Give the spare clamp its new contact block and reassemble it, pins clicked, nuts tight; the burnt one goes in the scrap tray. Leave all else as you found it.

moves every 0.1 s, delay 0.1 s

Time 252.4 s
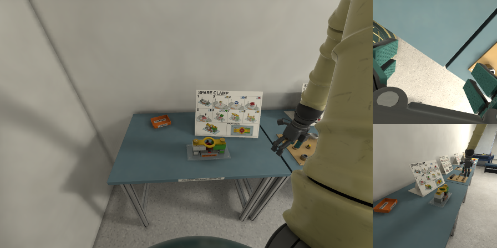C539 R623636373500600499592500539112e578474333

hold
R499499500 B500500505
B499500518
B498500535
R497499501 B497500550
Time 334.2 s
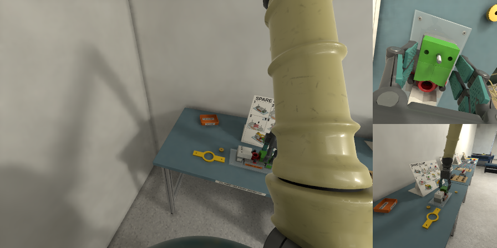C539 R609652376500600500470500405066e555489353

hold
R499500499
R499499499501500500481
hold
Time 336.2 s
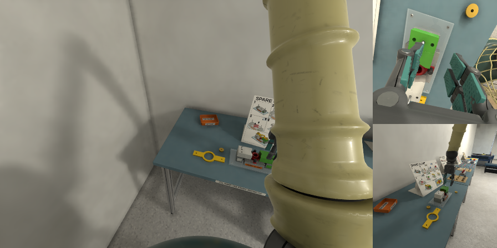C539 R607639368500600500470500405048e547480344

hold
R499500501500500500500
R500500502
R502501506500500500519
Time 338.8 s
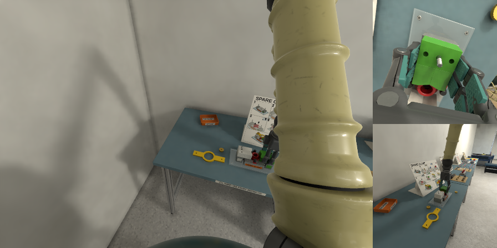C539 R609654377500600501470501405054e558490354

hold
hold
R499497500500500500490
R499494500
R499489500
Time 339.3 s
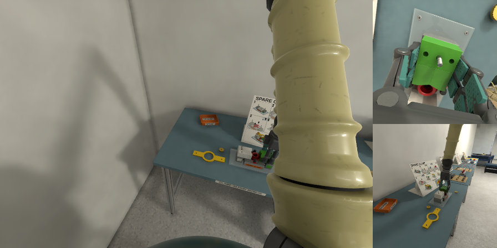C539 R609654377500600500470500405054e557490354

R499484499
R499478499
R500475499
R500473500e477490490
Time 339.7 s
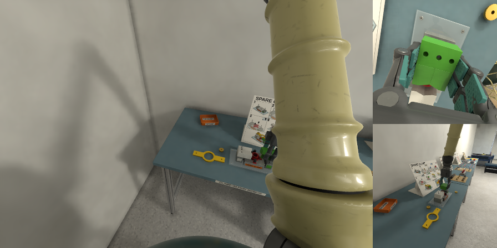C539 R609646377500600501470501405054e553486351

R499474497e478489489
R494485483e491487486
R490501466e508486485
R488516457e527488488
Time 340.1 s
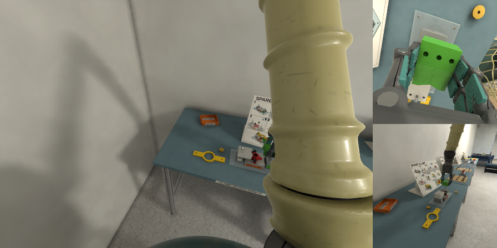C539 R608638372500600501470501405054e547481345

R488526456e544492491
R489536461e562501495
R491541468500500500500e572511499
R494539478e574518500
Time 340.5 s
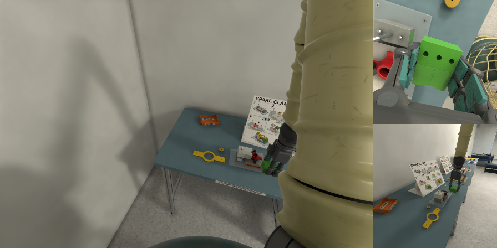C539 R603651354500600501470501405054e565478341

R496533488e572521496
R498523495
R499514499
R499507500
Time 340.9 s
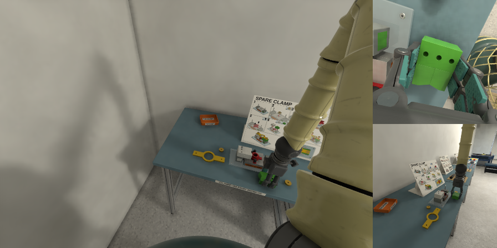C539 R601664349500600500470500405054e593486341

R499504500
hold
R500501500
hold
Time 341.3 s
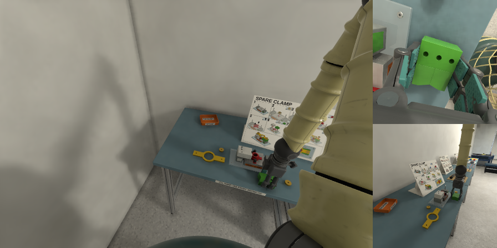C539 R601666350500600501470501405054e599489341

hold
R499500499500500500512
hold
hold
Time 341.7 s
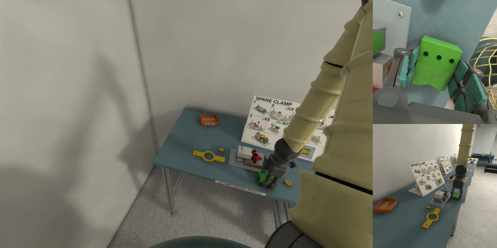C539 R601666350500600500470500405059e599489341

R500499500
R500498500
R500494500
R499490500
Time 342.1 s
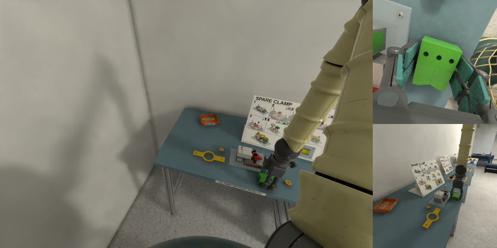C539 R601666350500600500470500405066e598488341

R499486499
R499484500
R497482505
R493480511
